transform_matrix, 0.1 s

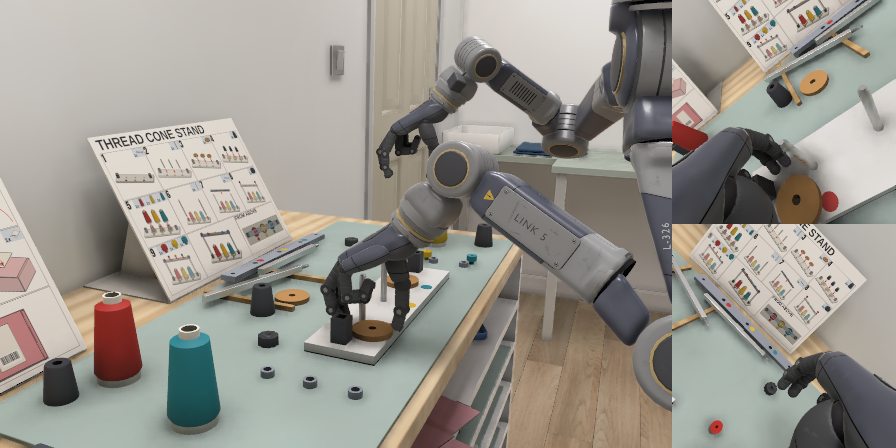R 485 -175 169, 0 0 -100, 98 18 0, 63, tips 15 8 124, 24 86 125, 7 86 125, -10 40 66, -22 39 60. L 403 230 43, 1 0 -100, -100 -6 -1, 61, tips 15 -9 125, 24 -84 125, 7 -84 125, -10 -40 66, -21 -39 59. Base. Camera 117 961 372, 40 -88 -25, -91 -42 0
right matrix: -0.178 0.984 0.002 0.485 0.984 0.178 0.003 -0.175 0.003 0.003 -1.000 0.169; gripper: 0.063; thumb: 0.015 0.008 0.124; index: 0.024 0.086 0.125; middle: 0.007 0.086 0.125; ring: -0.010 0.040 0.066; little: -0.022 0.039 0.060
left matrix: 0.059 -0.998 0.012 0.403 -0.998 -0.059 0.003 0.230 -0.002 -0.012 -1.000 0.043; gripper: 0.061; thumb: 0.015 -0.009 0.125; index: 0.024 -0.084 0.125; middle: 0.007 -0.084 0.125; ring: -0.010 -0.040 0.066; little: -0.021 -0.039 0.059
base: 0.000 0.000 0.000

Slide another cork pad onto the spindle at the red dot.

right matrix: -0.178 0.984 0.003 0.485 0.984 0.178 0.003 -0.175 0.002 0.003 -1.000 0.169; gripper: 0.064; thumb: 0.015 0.007 0.124; index: 0.024 0.087 0.125; ring: -0.010 0.040 0.065; little: -0.021 0.039 0.059
left matrix: 0.059 -0.998 0.013 0.403 -0.998 -0.059 0.001 0.229 0.000 -0.013 -1.000 0.033; gripper: 0.054; thumb: 0.015 -0.012 0.125; index: 0.024 -0.080 0.125; middle: 0.007 -0.080 0.125; ring: -0.010 -0.040 0.067; little: -0.021 -0.039 0.060
